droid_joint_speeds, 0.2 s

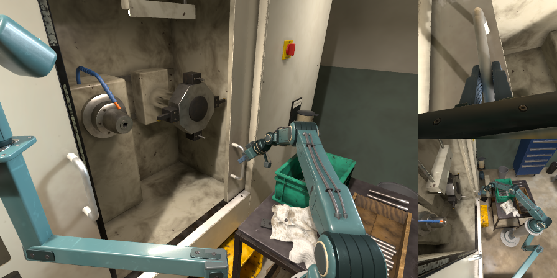R joints 10 73 50 -35 23 -28, 736 27 834, 50 45 -74, -67 74 -1, 16. Camera -261 253 1418, 90 -6 -42, -6 -100 0

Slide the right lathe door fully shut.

[-0.20, -0.42, 0.99, 0.19, -0.51, -0.24, 0.89]
